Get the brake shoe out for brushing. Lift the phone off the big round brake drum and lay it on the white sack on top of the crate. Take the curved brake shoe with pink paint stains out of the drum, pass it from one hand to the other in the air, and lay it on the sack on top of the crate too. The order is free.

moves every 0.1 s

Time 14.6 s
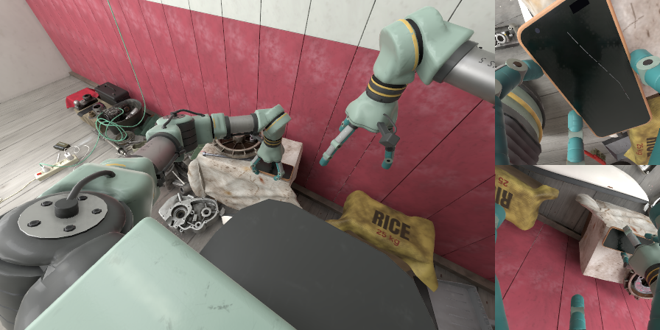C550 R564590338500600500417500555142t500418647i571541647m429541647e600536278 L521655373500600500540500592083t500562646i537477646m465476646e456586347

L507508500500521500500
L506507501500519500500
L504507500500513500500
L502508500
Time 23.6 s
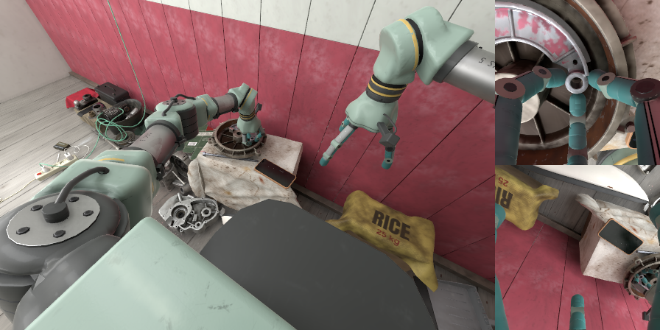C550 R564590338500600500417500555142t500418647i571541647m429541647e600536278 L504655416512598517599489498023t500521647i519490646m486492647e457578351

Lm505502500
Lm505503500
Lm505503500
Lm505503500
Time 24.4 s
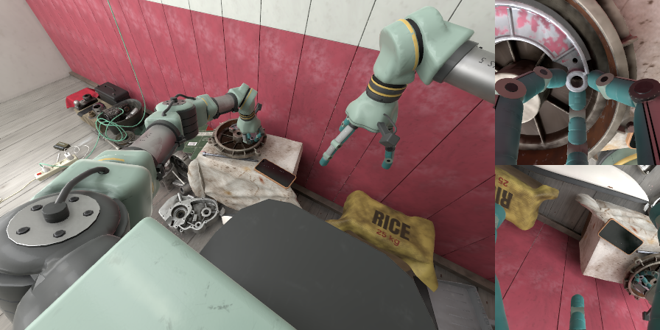C550 R564590338500600500417500555142t500418647i571541647m429541647e600536278 L504655416512598517599489498014t500519646i518490646m494497646e457578351

Lt500487493i483509491m514508489
Lt500485493i481511490m516509489
Lt500484492i479512488m518511487
Lt500483491i478513487m519511486
hold
L500497499
L500494499
L500489498
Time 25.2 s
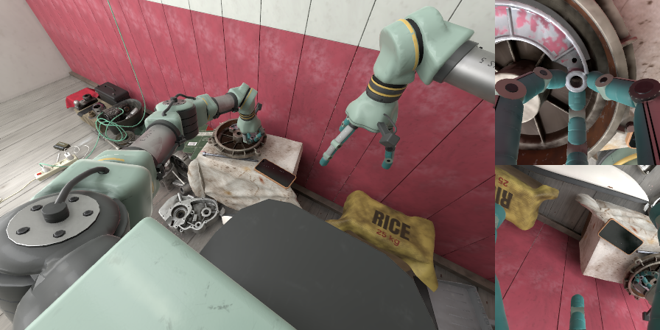C550 R564590338500600500417500555142t500418647i571541647m429541647e600536278 L504654416512598517599489498013t500518646i518490646m495497645e457578351

L499484498
L500480498t500489495i485510492m512507492
L500477499t500492497i490506495m508505494
L500475498t500493497i490505495m509505494e496493502
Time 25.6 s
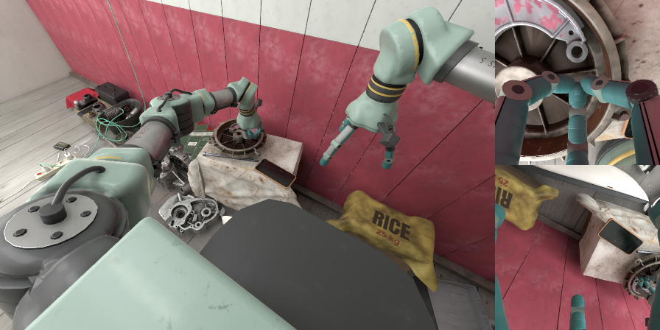C550 R564589338500600500417500555142t500418647i571541647m429541647e600536278 L504649416512598517599489498001t500512643i510494643m501501641e454575351

L500471499t500504503i504497504m495497505
L500467499t500501503i502499504
L500467499m496498504
L500472499t500497501i498502501m498499502
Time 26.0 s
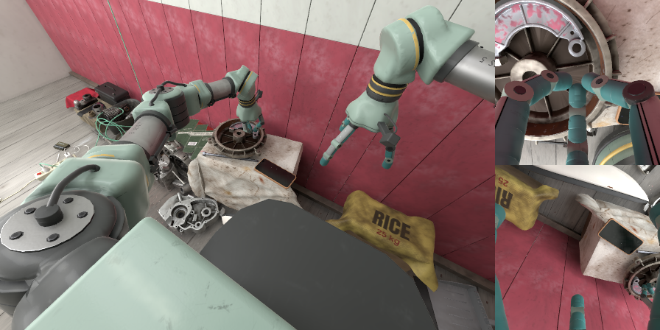C550 R564589338500600500417500555142t500418647i571541647m429541647e600536278 L504639416512598517599488498005t500513646i513493647m497498646e452571352

L500482498t500495500i496503500
L500491498t500495500i495503500
Lt500495500i495503500
Lt500494500i495503500
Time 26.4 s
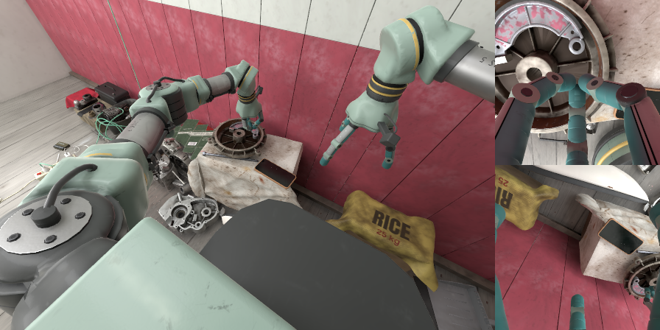C550 R564589338500600500417500555142t500418647i571541647m429541647e600536278 L504636416512598517599489498001t500510647i509495647m496497647e451569353

L499498500t500502499i501499499m494497499
L493500504501499500500t500511499i509494499m487493499
L485501510503498501500t500518499i514491499m482491500
L474504518505497501500
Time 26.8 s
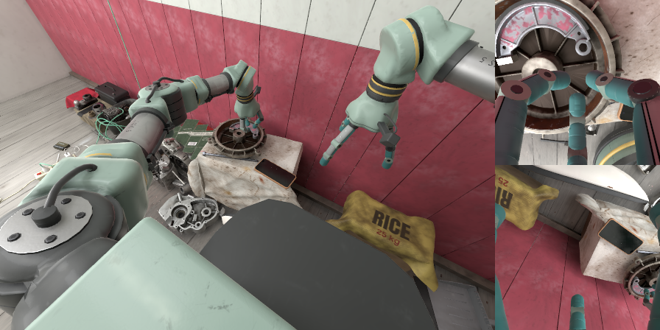C550 R564589338500600500417500555142t500418647i571541647m429541647e600536278 L502636417511598518599489499018t500518647i515491647m486492646e450569353

L466505524506496502500m491495500
L461506527507495502500i504498500
L460507528507495502500
L462512527507496502500
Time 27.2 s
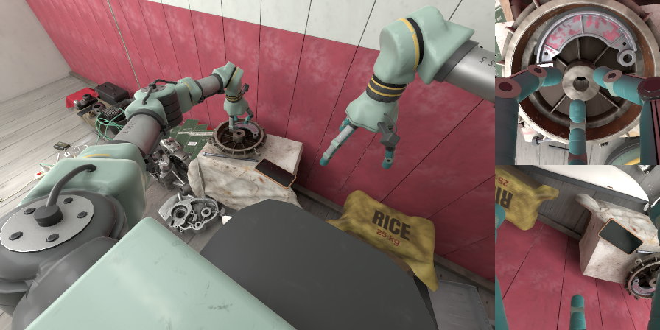C550 R564589338500600500417500555142t500418647i571541647m429541647e600536278 L491639425508596525600491503037t500527647i523487647m477487646e448570352

L465516524506496502500
L476521517
L486521509503498501500
L495516502
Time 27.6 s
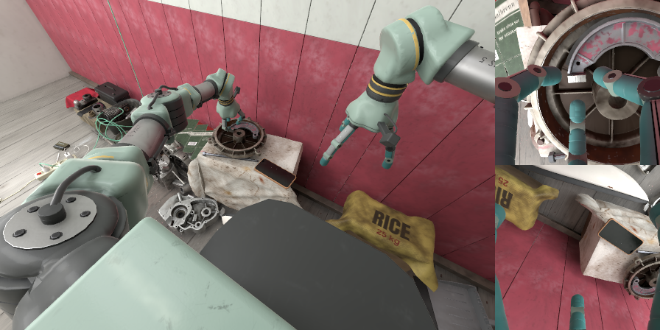C550 R564589338500600500417500555142t500418647i571541647m429541647e600536278 L482645432506595530599492506037t500527647i523487647m477487646e450573351

hold
hold
hold
hold
L500504498
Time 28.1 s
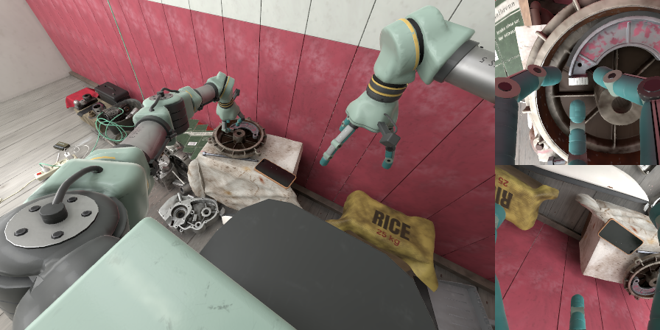C550 R564589338500600500417500555142t500418647i571541647m429541647e600536278 L481648433505595531599492507037t500527647i523487647m477487646e451575351

L500509498
L500512498
L500511498
L500510498
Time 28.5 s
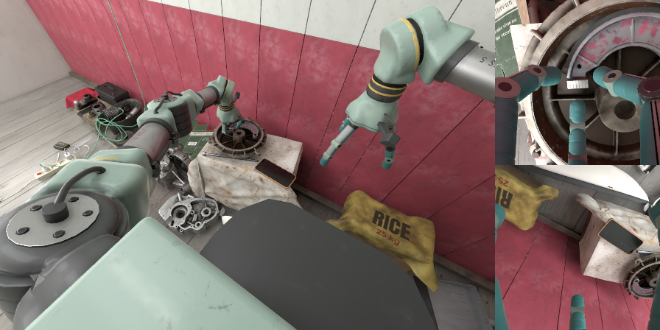C550 R564589338500600500417500555142t500418647i571541647m429541647e600536278 L481651433505595530599492506037t500527647i523487647m477487646e453577351

L500508498
L500505498
L500502498
hold
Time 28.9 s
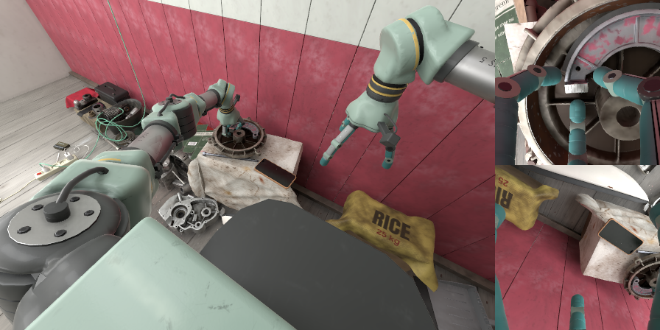C550 R564589338500600500417500555142t500418647i571541647m429541647e600536278 L481654433505595531599492507037t500527647i523487647m477487646e455578350

hold
hold
Lt500495500i496502500m502501501
Li495503500m503502501
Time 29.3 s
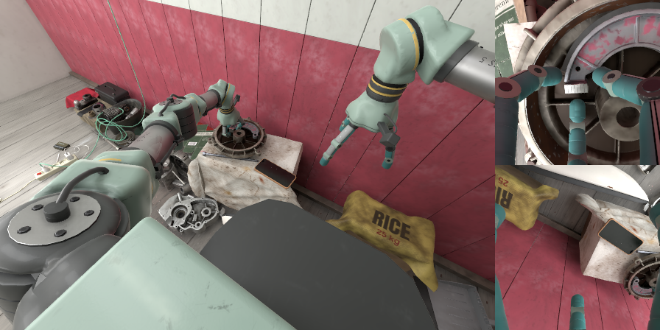C550 R564589338500600500417500555142t500418647i571541647m429541647e600536278 L481654433505595530599492507034t500525647i522487647m478488646e455578350

Lt500494500m503502501
Lt500494500i495503500m504502500
Lt500499500i499501500m505503500
Lm505503500
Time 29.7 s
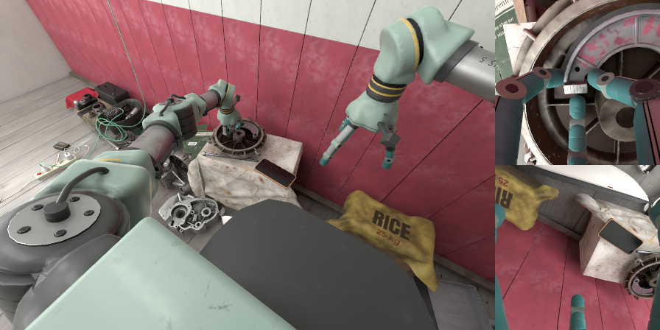C550 R564589338500600500417500555142t500418647i571541647m429541647e600536278 L481654433505595531599492507026t500521647i519488648m483490647e455578350

Lm505503500
Lm505503499
Lm505503499
Lm505503500
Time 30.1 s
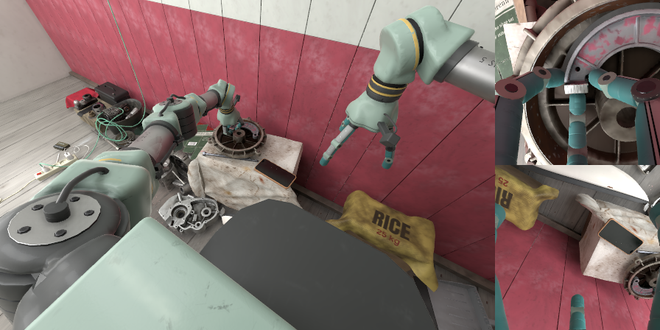C550 R564589338500600500417500555142t500418647i571541647m429541647e600536278 L481654433505595531599492507022t500522647i519489647m489494646e455578350

hold
Lm504502500
Lt500496499i495503498m503502498
Lt500490496i487507494m510506494
Lt500484493i480512489m517509488
Lt500483492i478513487m519510487
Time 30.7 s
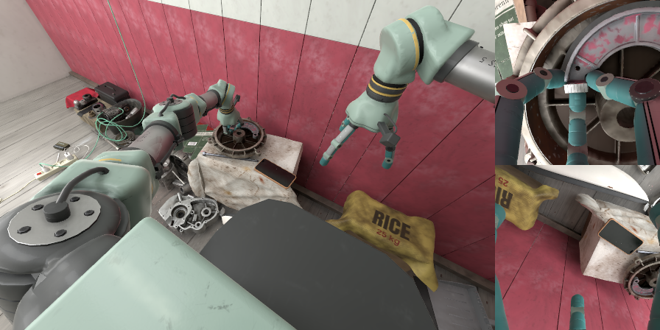C550 R564589338500600500417500555142t500418647i571541647m429541647e600536278 L481654433505595530599492507015t500518646i518489647m493496645e455578350

Lt500485493
Lm516509488
Lm516509489
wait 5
L501496497
hold
Li479514487
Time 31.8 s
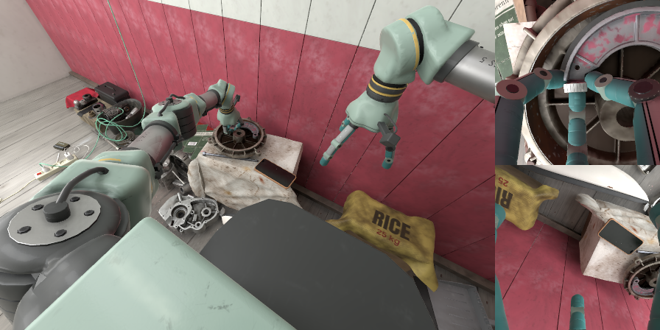C550 R564589338500600500417500555142t500418647i571541647m429541647e600536278 L481654433505595530599492506014t500517646i517489647m494496645e455578350

L500497498
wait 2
L500492498i479515487m516508490
L500486498
L500479498
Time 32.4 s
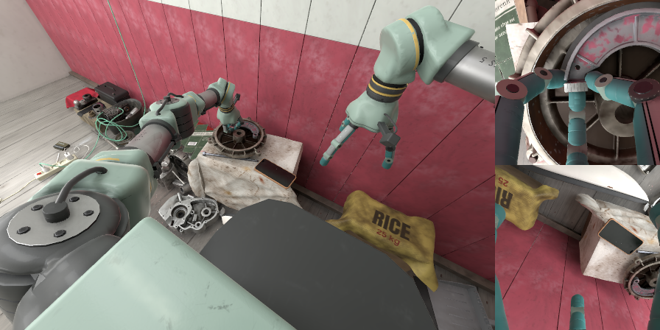C550 R564589338500600500417500555142t500418647i571541647m429541647e600536278 L481652432505595530599492506014t500518646i518490647m494496645e454577351

L500474498
L500466498
L500460498i478512487m515507490
L499460498
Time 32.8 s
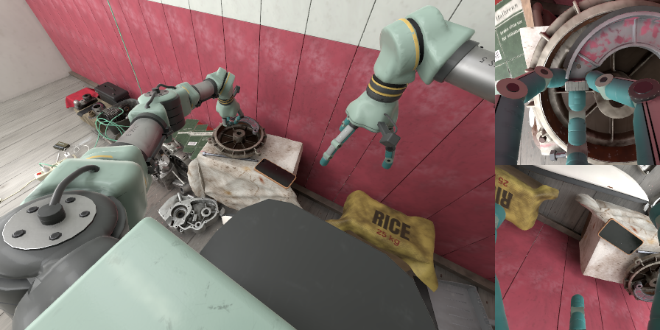C550 R564589338500600500417500555142t500418647i571541647m429541647e600536278 L481642432505595531600492507014t500518646i518491646m495496645e449573351

L500465498
L500476498
hold
hold
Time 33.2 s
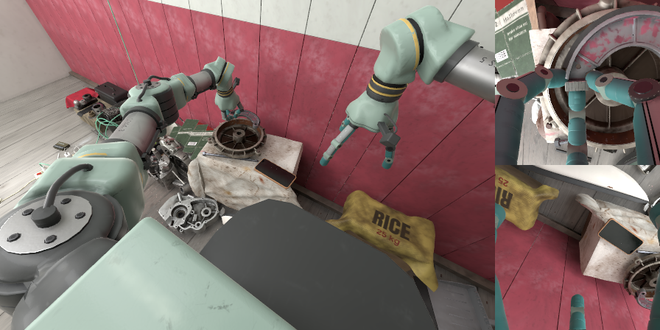C550 R564589338500600500417500555142t500418647i571541647m429541647e600536278 L481636432505595531599492507014t500518646i518491646m495496645e446568352

hold
hold
R499501502502494499500t500504500i497498500m503498500 L503497497500501499500
R498503505503486499500t500512500i490494500m510494500 L506497495500502499500t501486493i478512487m514506491
R496507511505475498500i490494500m510494500 L509498493500504499500
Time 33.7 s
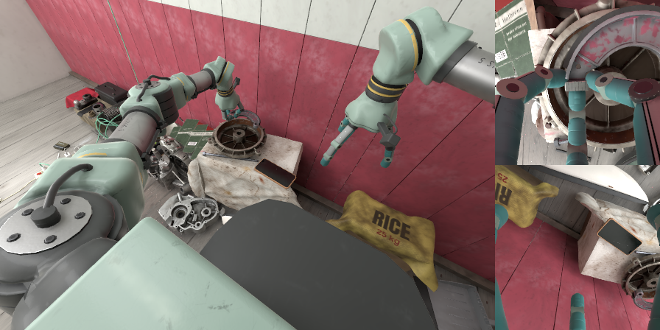C550 R563590339501600501414500551138t500423647i567538647m433538647e600536278 L482635432506595530600492506014t500518646i518491646m495496645e446568352

R494510515507467497500t500510499i491495499m509495499 L512498491500505499500
R493513518508461496500t500507499i491495499m509495499 L515498489500506498500
R493514519509458495500t500506500i490495500m510495500 L518498487500507498500
R493514520509456494500t500505500i489494500m511494500 L519498486500507498500t501485493
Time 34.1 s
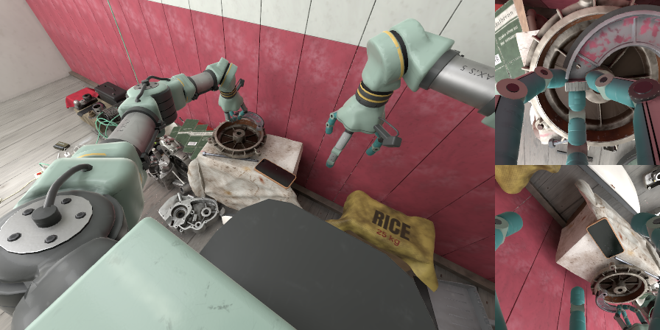C550 R561594344502600509401501514111t500435646i554531646m446531646e598538280 L487636429509595530600491500014t500518646i518490646m495496645e445568352

R493514520509456493500t500506500i489494500m511494500 L520498486500507498500t501485493
R492514520509457492500t500507500i490494500m510494500 L520499486500507497500t501485493
R492513520508457491500t500508500i496497500m504497500 L520499486500508497500t501485492
R492513520508457489500t500509500i497498500m503498500 L520499486500508497500t501485492
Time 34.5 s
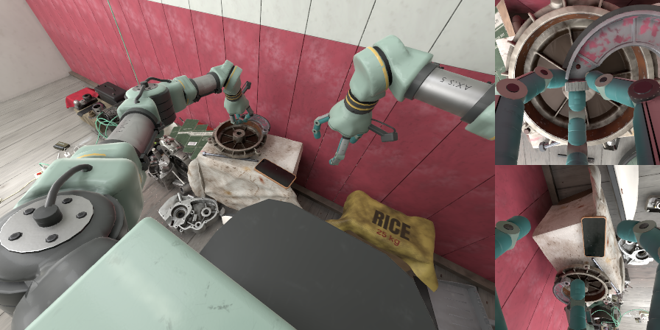C550 R559598351503598519404508472091t500441646i544526647m456526647e597540281 L492636426513595529599489493014t500518646i518490646m494496645e444569352

R492513520508457489500t500509500 L520498486499508498500t501485492m513506491
R493514520509458488500t500501500i494496499m506496499 L520498486499508498500t501486492
R493514520509458487500t500513499i479488496m521488496 L521498486499508498500t501486492
R493514520508458485500t500504500i496498500m504497500 L520499486500508498500t501486493
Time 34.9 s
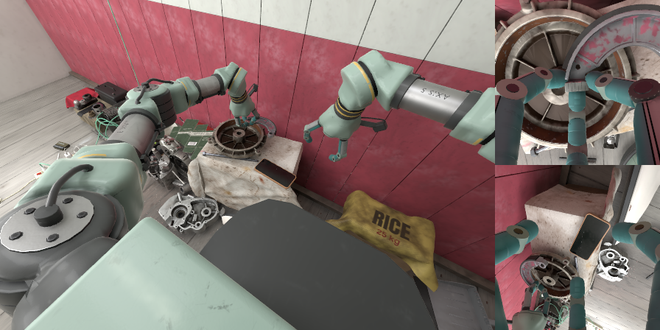C549 R560604363504595530433525430074t500450646i537521646m463521646e597543287 L504636426518595526597486482014t500518646i518490646m494496645e448570358

R492514520508459483500t500502500i505503501m495503501 L520499486500507498500t501486493
R492514520508459482500 L520499486500507498500t501486493
R492514520508460482500 L521498486500508497500t501486493
R493513520508460481500 L521498486500508497500t501486493m513506492
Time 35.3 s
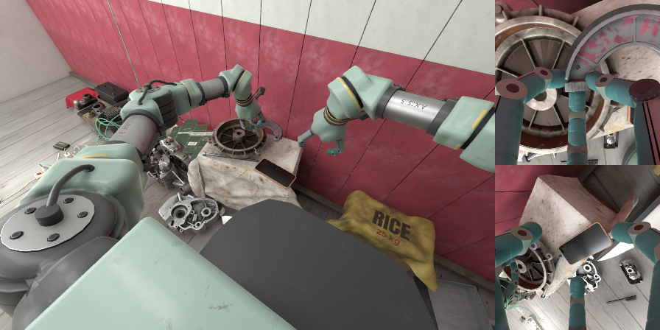C549 R558608370506592539471539413077t500453646i540523647m460523647e594545289 L510637423521594525596485475014t500518646i517490646m494496645e449571358

R493514520508461480500 L521498486500508497500t501486493
R492514520507461478500 L520499486499507498500t501486493
R492514520507462477500 L519499486499507498500t501486493e510507500
R493514520507463476500 L517499488500507498500t501486493e509507500
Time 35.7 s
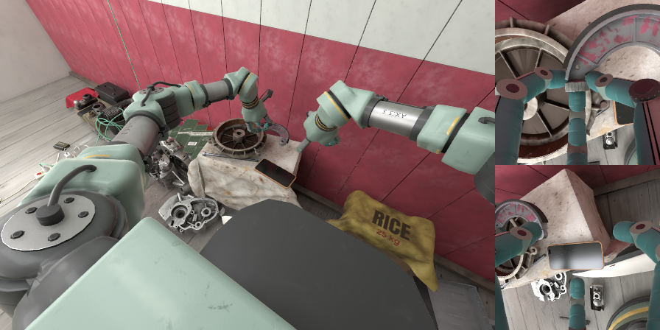C550 R552613373506586550527547416079t500452646i541524647m459524647e587547287 L513637413526594522593482467014t500518646i517490646m494496645e447571352

R493514520507463476500 L515498489500506498500t501486493e508507500
R493514520507463475500 L512498491500505499500t501486493
R492514520507464474500 L510498493500504499500t501486493
R493514520507465472500 L506498495t501486493i478513487
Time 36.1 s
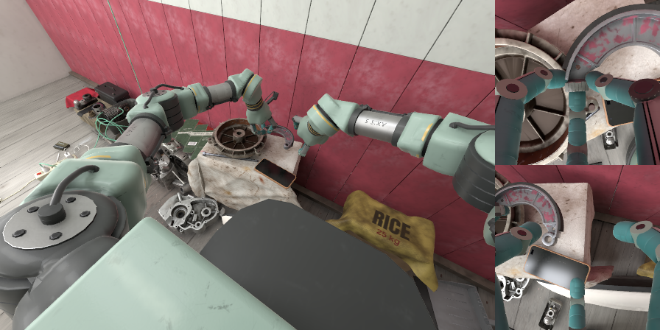C549 R553618384507581558564541435079t500452646i541524647m459524647e585550293 L521637416528594520590481461014t500518646i517490646m494496645e452573357

R492514520507466471500 Lt502486493
R493513520507467471500 Lt502486493m512506493
R493512519506469472500 Lt502486493
R494510515505474477500 Lt502486493
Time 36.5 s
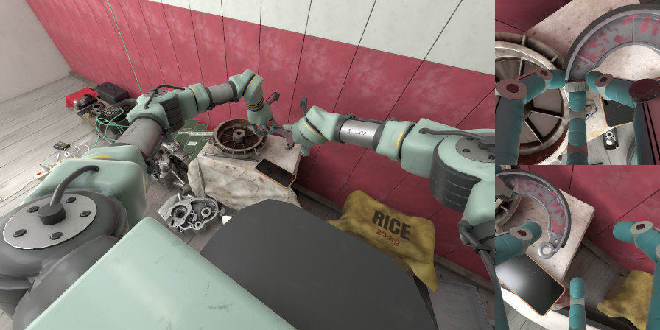C549 R551623392508573567595515471079t500452646i541524647m459524647e579553296 L522637415529594520589481460014t500518646i517490646m494496645e452573357

R495508511504480482500 Lt502486492i478513486
R497504506503488489500 Lt502486492
Lt502486493
R500499500 Lt502485493i479513487
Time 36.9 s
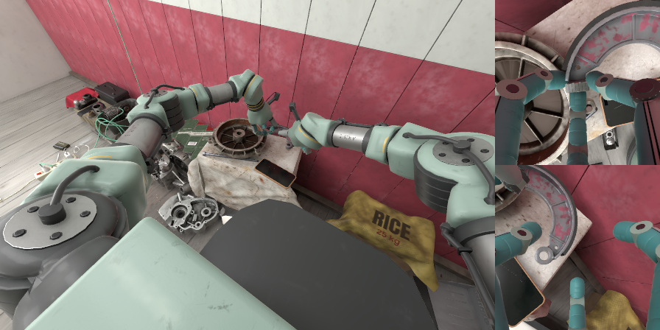C549 R550626395508570571599501488079t500452646i541524647m459524647e576555297 L522637415529594520589481460014t500518646i516490646m493497645e452573357

Lt502485493
Lt502485493m513505493
Lt502485493
Lt502485492
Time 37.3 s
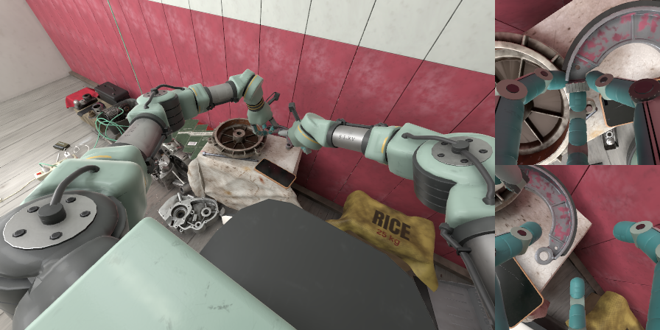C549 R550626396508570571599500489079t500452646i541524647m459524647e575555297 L522637415529594520589481460014t500518646i516490646m493497645e452573357

Lt502485492
R500497497 L500498499t502485492i479514487
R500496497 Lt502485492
Lt502485492i480514487
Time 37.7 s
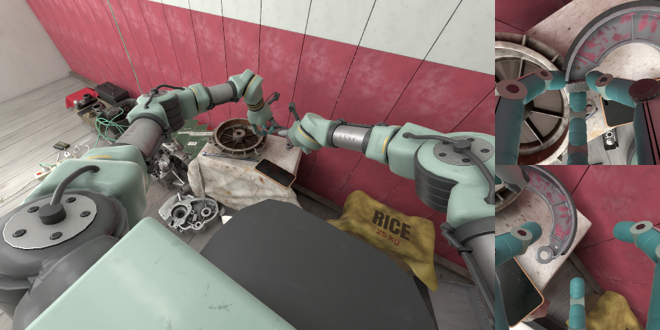C549 R550625395508570571599500489079t500452646i541524647m459524647e576555296 L522637415529594520589481460014t500518646i516490646m493497645e452573357

L500498499t502485493i480514488m513504493
Lt502485493
Lt502485493
Lt502485492
R501501500500499500500 Lt502485492
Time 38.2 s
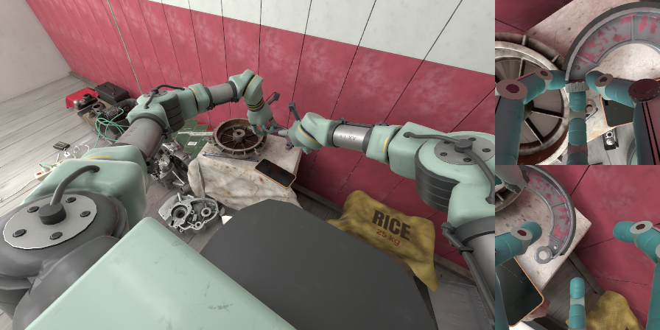C549 R550625395508570571599500489079t500452646i541524647m459524647e576554296 L522637415529594520589481460014t500518646i517490646m493496645e452573357

R501506505501498499500 Lt502485492
R502512510502497499500 Lt502485492
R502516515502496498500 Lt502485492
R502519516502496498500 Lt502485493
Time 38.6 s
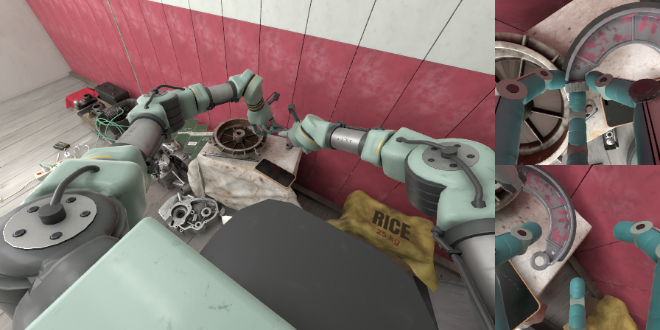C549 R550628398507569572600499491079t500452646i541524647m459524647e573559297 L522637415529594520589481460014t500518646i517490646m493496645e452573357

R502520512 Lt502485492
R502520507 Lt502485492
R502518503501499500500 Lt502485492
R501514500 Lt502485492
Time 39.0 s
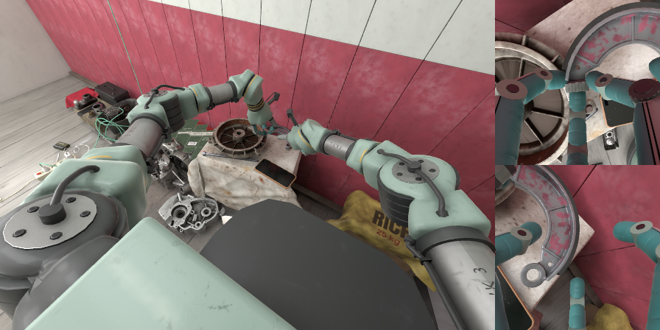C549 R551635402506568573600498494079t500452646i541524647m459524647e568567297 L522637415529594520589481460014t500518646i517490646m493496645e452573357

Lt502485492
Lt502485492
Lt502485492
Lt502485492i480514487
Lt502485492
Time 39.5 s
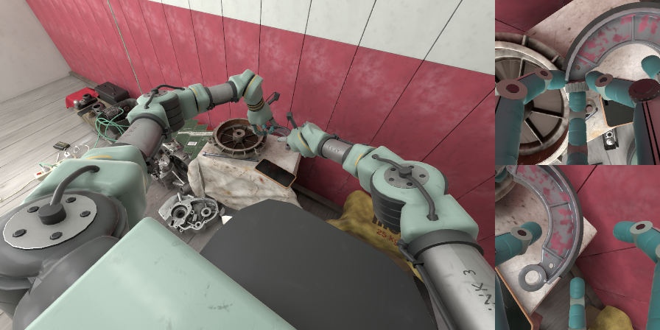C549 R551638402505568573600498495079t500452646i541524647m459524647e566570297 L522637415529594520589481460014t500518646i517490646m494496645e452573357

Lt502485492
Lt502485492m512504493
Lt502485492
R500498497 Lt502485492
Lt502485492
R500498497 Lt502485492
Lt502485492
Lt502485492m512503493
Lt502485492
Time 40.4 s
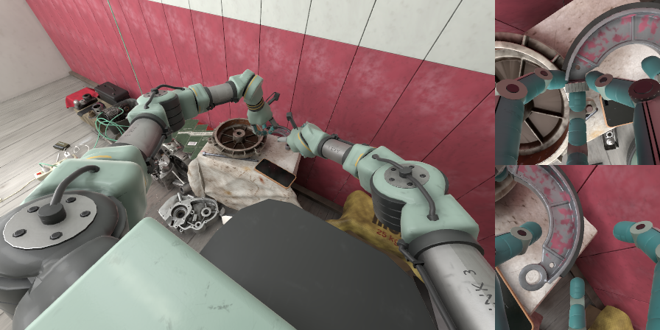C549 R551638402505568573600498495079t500452646i541524647m459524647e567570297 L522637415529594520589481460014t500518646i517490646m494496645e452573357

Rt500502500i498499500m502499500 Lt502485492
Rt500505500i496498500m504498500 Lt502485492
Lt502485492
Rt500505500i496498500m504498500 Lt502485492i481515487
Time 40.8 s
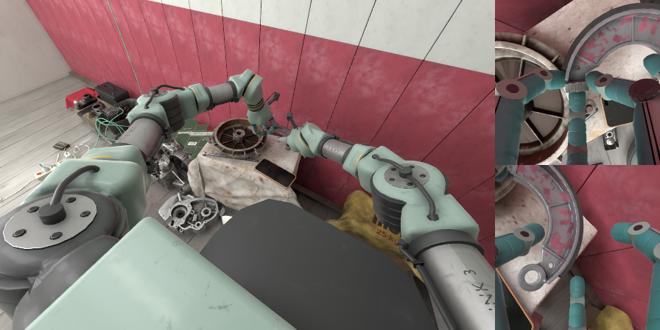C549 R551638402505568573600498495073t500456646i539522647m461522647e567570297 L522637415529594520589481460014t500518646i517490646m494496645e452573357

Rt500505500i496497500m504498500 Lt502485492i481515488
Rt500505500i496497500m504497500 Lt502485492
Rt500499500i496497500m504497500 Lt502485492m512503494
Ri495498500m504497500 Lt501485492
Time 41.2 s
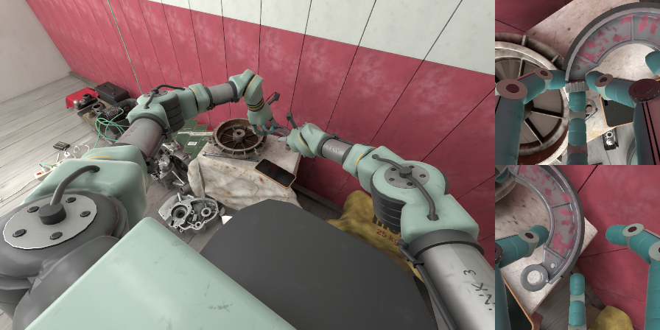C549 R551638402505568573600498495065t500460647i535520647m465520647e567570297 L522637415529594520589481460014t500518646i517490646m494496645e452573357

Rt500498500i495498500m505498500 Lt501485492
Ri495498500m505498500 Lt501485492
Ri496497500m505498500 Lt501485492
Ri496497500m504497500 Lt501485492
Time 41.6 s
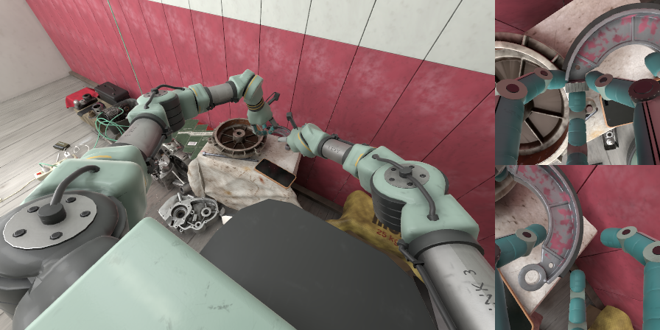C549 R551638402505568573600498495058t500457647i529517647m471517647e567570297 L522637415529594520590481460014t500518646i517490646m494496645e452573357

Ri496497500m504497500 Lt501485492
Ri495497500m504497500 Lt501485492
Ri495498500m505498500 Lt501485492
Ri495498500m505498500 Lt501485492
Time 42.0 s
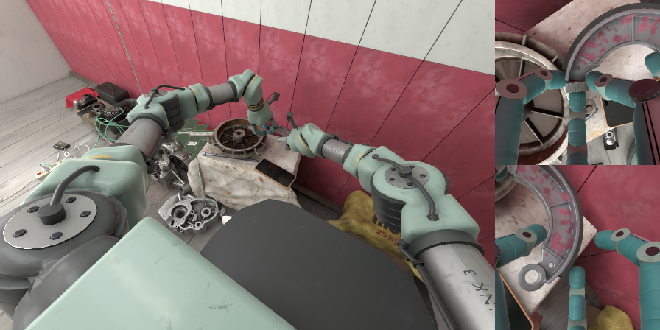C549 R551638402505568573600498495050t500457647i524514647m475514647e567570297 L522637415529594520590481460014t500518646i517490646m494496645e452573357

Ri495497500m505498500 Lt501485492
Ri496497500m504497500 Lt501485492
Ri496497500m504497500 Lt501485492
Ri495497500m504497500 Lt501485492
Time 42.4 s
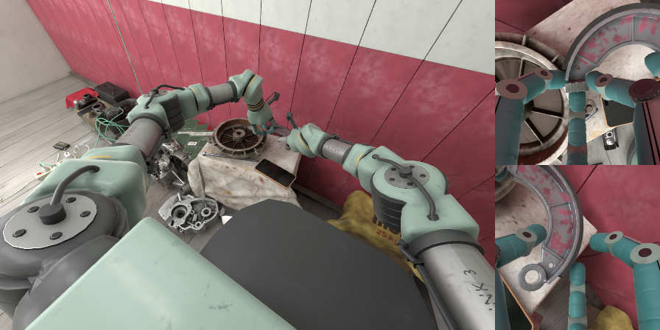C549 R551638402505568573600498495043t500457647i520511647m480512647e567570297 L522637415529594520590481460014t500518646i517490646m494496645e452573357

Ri495497500m505497500 Lt501485492
Ri495497500m505497500 Lt501485492
Ri495497500m505497500 Lt501485492
Ri495497500m505497500 Lt501485492
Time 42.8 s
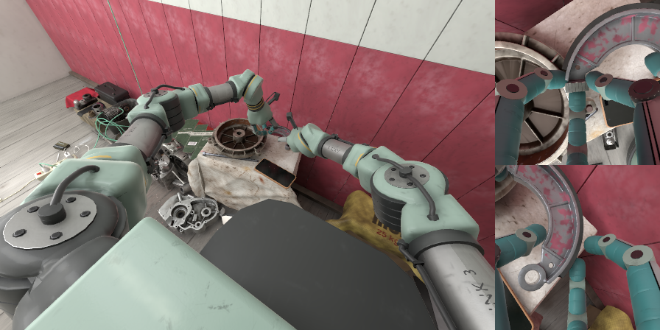C549 R551638402505568573600498495034t500457647i514508647m486508647e567570297 L522637415529594520590481460014t500518646i517490646m494496645e452573357

Ri495497500m505497500 Lt501485492
Ri495497500m505497500 Lt501485492
Ri495497500m505497500 Lt501485492
Ri494497500m505497500 Lt501485492
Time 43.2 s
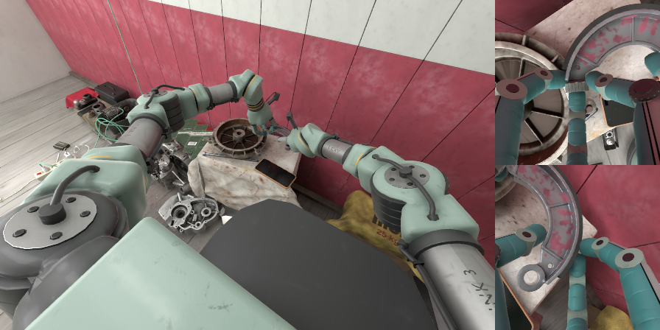C549 R551638402505568573600498495026t500457647i509505647m491505647e567570297 L522637415529594520590481460014t500518646i517490646m494496645e452573357

Ri499500499m506497499 Lt501485492
Rt500508499i491494494m509495494 Lt501485492
Rt500518496i481489485m518489486 Lt501485492
Rt500526492i473484477m526485477 Lt501485492
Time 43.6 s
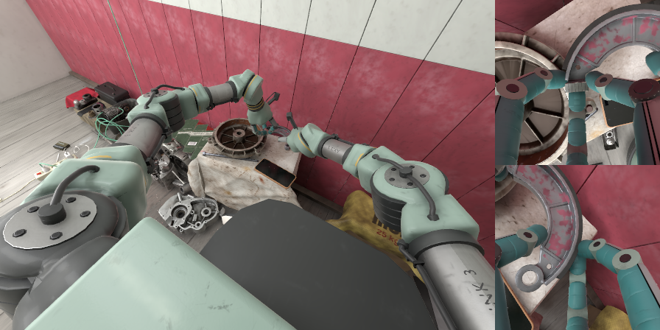C549 R551638402505568573600498495020t500459647i506503646m495503646e567570297 L522637415529594520589481460014t500518646i517490646m494496645e452573357

Rm525486479 Lt501485492
Ri473485478m525485479 Lt501485492
Lt501485492
Lt501485492m511503494
Lt501485492
Lt501485492
Lt501485492
L500498499t501491496i488509494m507502497
Lt500498499i498502499m501500499
Lt500501500i501500500m499499500
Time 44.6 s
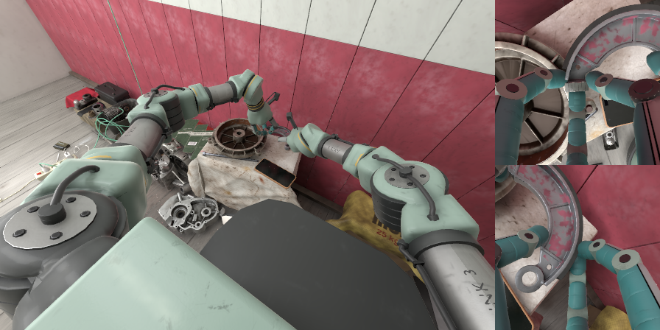C549 R551638402505568573600498495019t500460646i505503646m495503646e567570297 L522637415529594520589481460015t500518646i518490646m494496645e452573357

Lt500502500i502499500m498499500
Lt500503500i502498500m497498500
Lt500506499i504497499m492495500
Lt500509500i507496500m485492501
